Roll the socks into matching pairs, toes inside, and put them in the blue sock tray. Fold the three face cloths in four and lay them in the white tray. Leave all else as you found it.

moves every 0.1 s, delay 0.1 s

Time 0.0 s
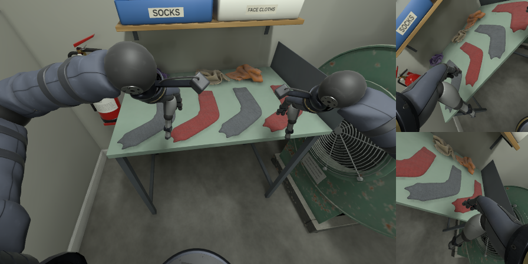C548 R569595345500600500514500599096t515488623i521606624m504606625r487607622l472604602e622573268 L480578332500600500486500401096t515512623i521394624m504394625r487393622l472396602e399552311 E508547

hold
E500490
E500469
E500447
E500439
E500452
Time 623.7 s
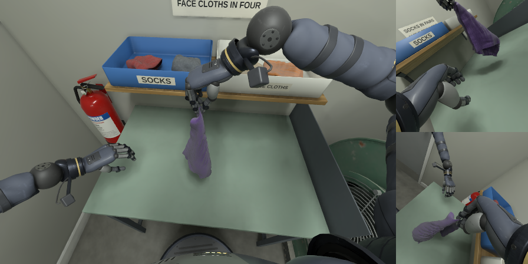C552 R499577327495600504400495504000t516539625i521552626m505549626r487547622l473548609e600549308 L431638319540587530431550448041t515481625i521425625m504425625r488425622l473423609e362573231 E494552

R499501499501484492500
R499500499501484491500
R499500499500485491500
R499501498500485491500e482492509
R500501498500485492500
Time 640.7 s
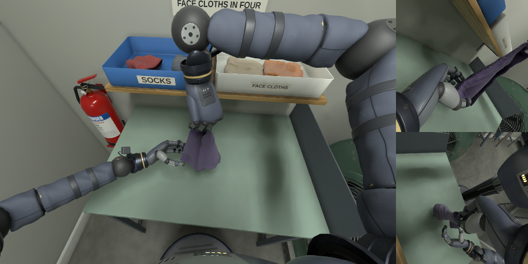C552 R501585324482593533546538420000t516540624i521552626m505548625r487547622l473548609e572535318 L485636325596517476476500403051t515486625i521420625m504420625r488420622l473418609e382601259 E494552

R500500500
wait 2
Lt500497500i500501500m500502500r500502500l500503500
Lt500493500i500505500m500505500r500505500l500506500
L500500501l500506500
Lt500495500i500505500m500505500r500505500l500506500
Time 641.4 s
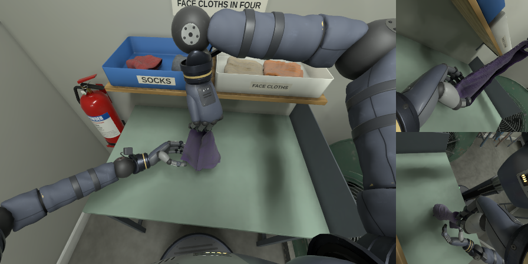C552 R501585324482593533546538420000t516540624i521552626m505548625r487547622l473548609e572535318 L486636325596517476476500403044t515482625i521423625m504424625r488423622l472422609e382601260 E494552

Lt500495500i500504500m500505500r500505500l500506500
Lt500495500i500504500m500505500r500505500l500505500
Lt500495499i500504500m500505500r500505500l500505500
Lt500495499i500504500m500505500r500505500l500505500
Lt500495500i500504500m500505500r500505500l500505500
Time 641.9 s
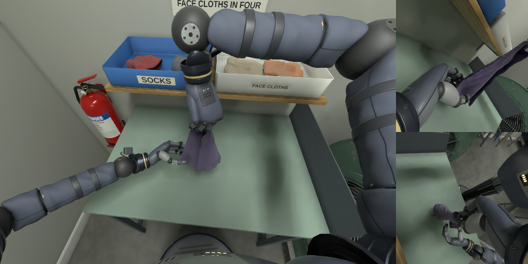C552 R501585324482593533546538420000t516540624i521552626m505548625r487547622l473548609e572535318 L486636325596517476476500403029t515474624i521430625m504431625r488431622l472430609e382601260 E494552

Lt500497500i500504500m500505500r500505500l500505500
Lt500497500i500504500m500505500r500505500l500505500
Lt500496500i500504500m500505500r500505500l500505500
Li500504500m500505500r500505500l500505500
Lt500497500i500504500m500505500r500505500l500505500
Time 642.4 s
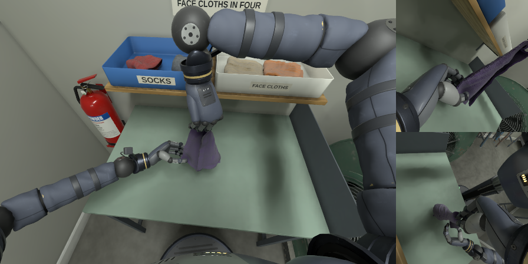C552 R501585324482593533546538420000t516540624i521552626m505548625r487547622l473548609e572535318 L486636325596517476476500403017t515469624i521436625m504439625r488438622l472438609e382601260 E494552

Lt500496500i500504500m500505500r500505500l500505500
Lt500496500i500504500m500505500r500505500l500505500
Lt500496500i500504500m500505500r500505500l500505500
Lt500496500i500504500m500505500r500505500l500505500
Lt500496500i500504500m500505500r500505500l501505500
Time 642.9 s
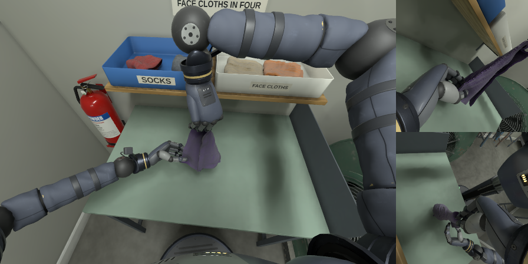C552 R501585324482593533546538420000t516540624i521552626m505548625r487547622l473548609e572535318 L486636325596517476476500403005t515463624i521442625m504446625r488446622l472446609e382601260 E494552

Lt500495500i500505500m500505500r500505500l501504500
Lt500495500i500505500m500506500r500505500
Lt500493500i500506500m500505499
Lt500497499i500507499l500501500
Li500508498
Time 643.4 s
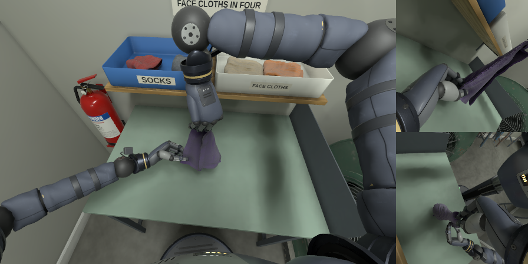C552 R501585324482593533546538420000t516540624i521552626m505548625r487547622l473548609e572535318 L486636325596517476476500403001t515463626i521445627m503449627r487453622l473451609e382601260 E494552

Lt501483494i499509496m501507496
Lt503469487i498514493m501510494
Lt505457478i497520490m502514492
Lt505458477i497522489
Lt505460478
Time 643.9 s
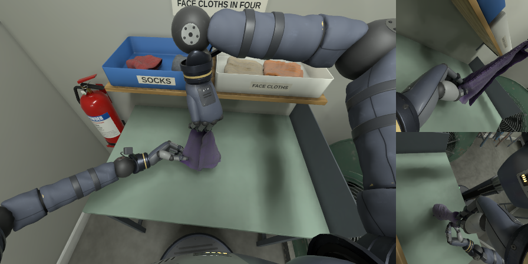C552 R501585324482593533546538420000t516540624i521552626m505548625r487547622l473548609e572535318 L486636325596517476476500403000t516458625i522446626m502451626r488453622l473451609e382601260 E494552

hold
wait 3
L501500500
hold
L500500501
L500500501
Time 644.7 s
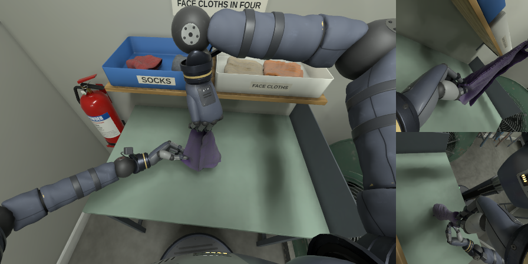C552 R501585324482593533546538420000t516540624i521552626m505548625r487547622l473548609e572535318 L486636325596517476476500403000t517458625i523446626m502452626r488453622l473451609e383601260 E494552

hold
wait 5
L501500500
hold
L500500501
hold
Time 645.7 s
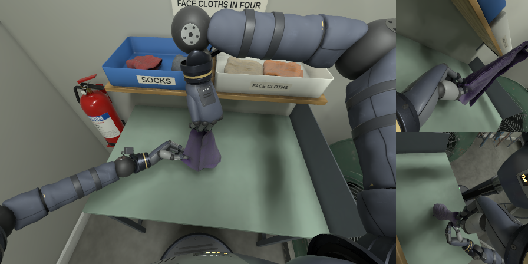C552 R501585324482593533546538420000t516540624i521552626m505548625r487547622l473548609e572535318 L486636325596517476476500403000t517458625i523446626m502452626r488453622l473451609e383601260 E494552

hold
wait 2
R502500497 L498497501502501502500
R503501494 L495494503506502505500
R505501491500499500500 L492491506509502508500
R506502490 L491490507511503510500
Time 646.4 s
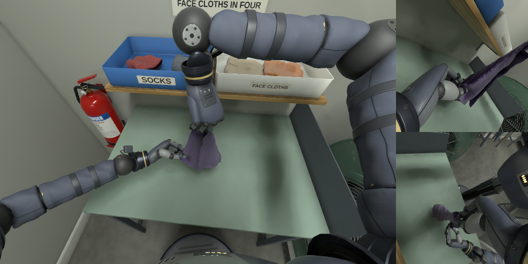C552 R502585322482593533546538420000t516540624i521552626m505548625r487547622l473548609e574535318 L485634326594523476474504403000t517458625i523446626m502452626r488453622l473451609e381598262 E494552

R505503489500499500500 L491488507512503510500
R505503489500498500500 L491487506512504510500
R505504489 L491487506512504510500
R504505489 L492486506512504510500
R503505490499499500500 L492486505512503510500
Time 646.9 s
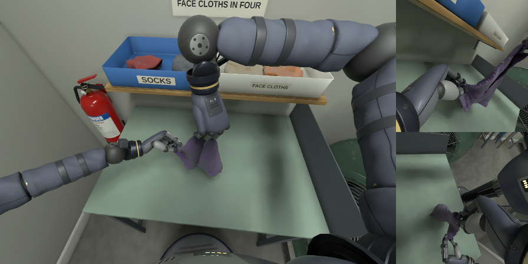C552 R505587317481593533548538421000t516540624i521552626m505548625r487547622l473548609e576536317 L480629330586545478466519408000t517458625i523446626m502452626r488453622l473451609e377587266 E494552

R503505490 L493486505513503511500
R503505490500499500500 L493486504513503511500
R503505491500498500500 L494485504512504510500
R503506491e503499499 L494485504512504510500
R503506491500499500500 L494484504512504510500
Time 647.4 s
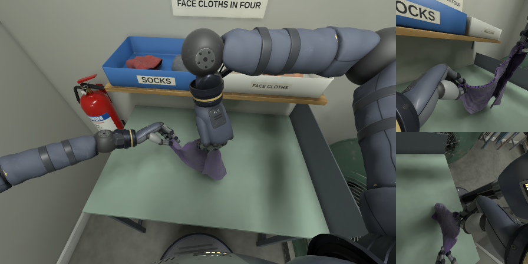C552 R506590312480593532550537422000t516540624i521552626m505548625r487547622l473548609e578537317 L475622333575565486456532416000t517458625i523446626m502452626r488453622l473451609e373574269 E494552

R502506491500499500500 L494484504512503510500
R502507491500499500500 L495484503512503510500
R501507492500499500500 L495485503512503511500
R501507492500499500500 L496484502512504511500
R500508492500498500500 L496484502512504510500
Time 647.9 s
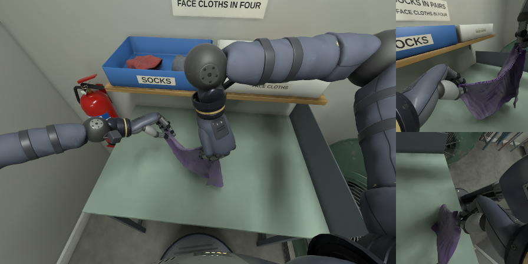C552 R507594307479593531551538423000t516540624i521552626m505548625r487547622l473548609e578538317 L472613335558581499442541429000t517457624i523446627m503453626r488453622l473451609e372560271 E494552

R500508493 L497484502512504510500
R500508493 L498483501512503510500
R499508493500499500500 L498483501512503510500
R499509494 L498483500512504511500
R499509494500499501500 L499484500511504510500
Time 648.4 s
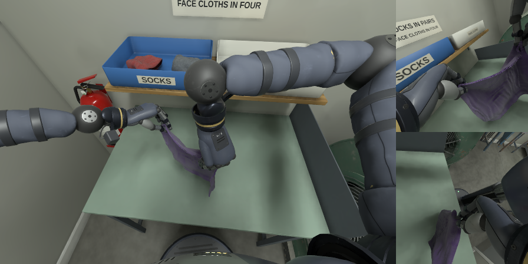C552 R507598303479593531553538424000t516540624i521552626m505548625r487547622l473548609e577541318 L470606337544589514432543441000t517457624i523445627m503453626r488453622l473451609e373542273 E494552

R499507495 L499487500509502508500
R499505497500499500500 L499491500506502506500
L499495500504501503500
hold
L500500500500500500500
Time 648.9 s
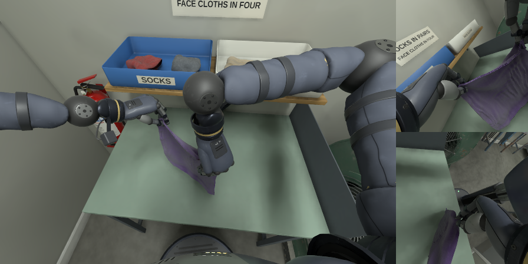C552 R507601302478593531554538425000t516540624i521552626m505548625r487547622l473548609e577542318 L469601337535591524425542449000t518457624i523445627m503453626r488453622l473451609e376531273 E494552

hold
hold
hold
hold
hold
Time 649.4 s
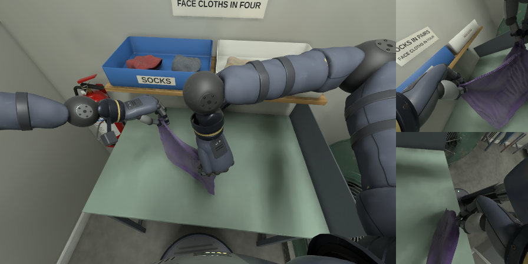C552 R507601302478593531554538425000t516540624i521552626m505548625r487547622l473548609e577542318 L469601337535591524425542449000t518457624i523445627m503453626r488453622l473451609e376531273 E494552

hold
hold
hold
hold
hold
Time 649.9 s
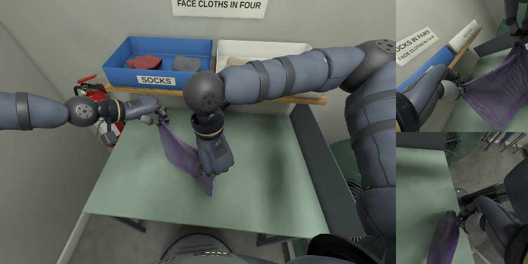C552 R507601302478593531554538425000t516540624i521552626m505548625r487547622l473548609e577542318 L469601337535591524425542449000t518457624i523445627m503453626r488453622l473451609e376531273 E494552

hold
hold
hold
hold
hold
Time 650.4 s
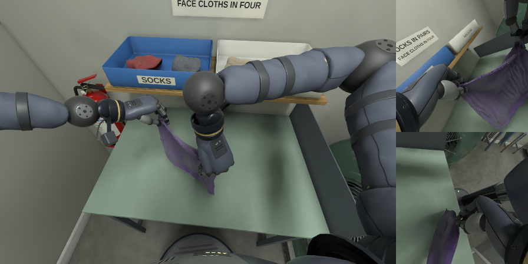C552 R507601302478593531554538425000t516540624i521552626m505548625r487547622l473548609e577542318 L469601337535591524425542449000t518457624i523445627m503453626r488453622l473451609e376531273 E494552

hold
hold
hold
hold
hold
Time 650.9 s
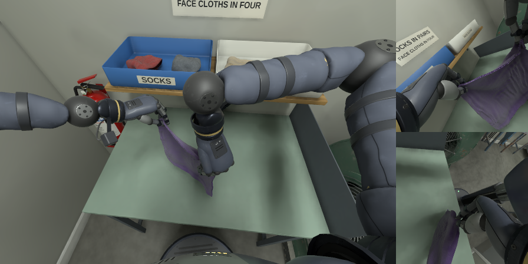C552 R507601302478593531554538425000t516540624i521552626m505548625r487547622l473548609e577542318 L469601337535591524425542449000t518457624i523445627m503453626r488453622l473451609e376531273 E494552

hold
hold
hold
hold
hold
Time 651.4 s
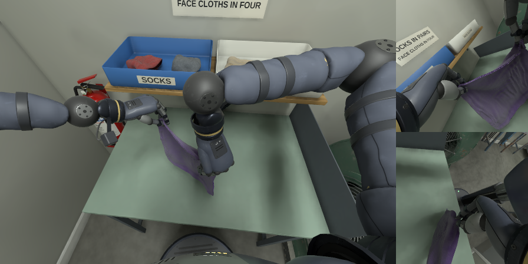C552 R507601302478593531554538425000t516540624i521552626m505548625r487547622l473548609e577542318 L469601337535591524425542449000t518457624i523445627m503453626r488453622l473451609e376531273 E494552

hold
R500500499 L500500499
R503501493 L502500495
R507504488 L504501491501500499500
R510508487 L506504490502500498500
R512511490e508503497 L507507493502500497500
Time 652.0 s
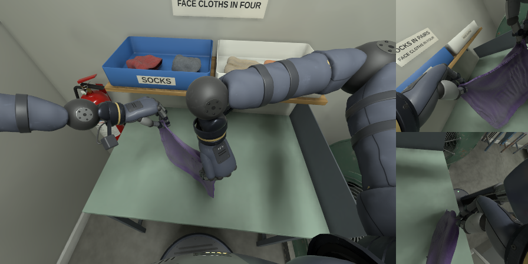C552 R509603298478592531554538425000t516540624i521552626m505548625r487547622l473548609e578543318 L470602334537590525426544450000t518457624i523445627m503453626r488453622l473451609e376530274 E494552

R512516498 L507514500503500496500
R511519506 L508519508503500495500
R512516512 L510518514503500494500
R514511515 L512513516504500494500
R516509516 L514509516504500495500
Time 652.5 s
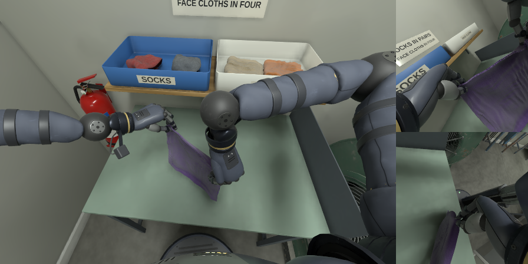C552 R516611302478593531554538424000t516540624i521552626m505548625r487547622l473548609e586547315 L477610339545584530430554453000t518457624i523445627m503453626r488453622l473451609e376546277 E494552

R517509516 L516508515503500495500
R517509516 L516509516503499496500
R516510516 L515511516502499497500
R515512516 L515512516502500498500e512519512
R515513515 L514513515502500498500
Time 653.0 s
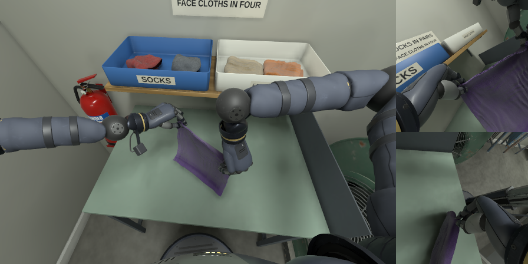C552 R524616310478593531554538424000t516540624i521552626m505548625r487547622l473548609e595551311 L484615347549580533434559455000t518456624i523445627m503453626r488453622l473451609e381559284 E494552

R514513514 L514513514
R513514514 L513515513501500499500e511532504
R513516513 L512516513e511538500
R512517512 L511519512e512536499
R510518510 L510518511e513530500
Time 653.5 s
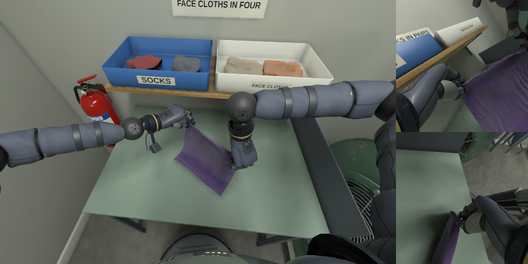C552 R531625318478593531554538424000t516540624i521552626m505548625r487547622l473548609e600555308 L491623354551579534434561456000t518456624i523445627m503453626r488453622l473451609e388576286 E494552

R509520509 L509520509e514530497
R508522507 L507521507499500501500
R506522505 L505522506499500502500
R503518503 L503518504
R502512502 L502512502499500501500
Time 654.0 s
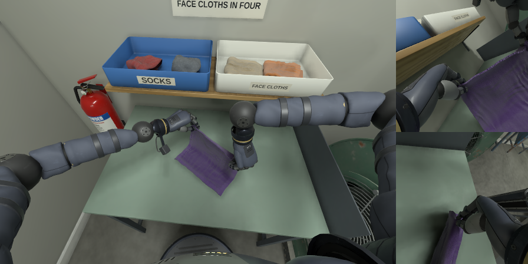C552 R534636321478593531554538424000t516540624i521552626m505548625r487547622l473548609e601560307 L495635358549581533433559455000t518456624i523445627m503453626r488453622l473451609e394590284 E494552

R501506501 L500506501
L500501500
hold
hold
hold
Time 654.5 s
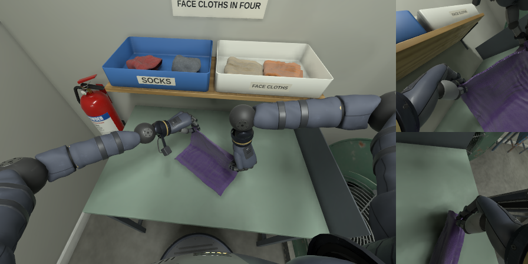C552 R535637322478593531554538425000t516540624i521552626m505548625r487547622l473548609e601560307 L495636358549581532433559454000t518456624i523445627m503453626r488453622l473451609e395591284 E494552

hold
R497503497 L498503497500498500500
R494507494499500499500e493501505 L495508494500497501500
R491512491 L490512491499496502500
R489514490499500499500 L487515489498495502500
R488516488499500499500 L486517488498494502500
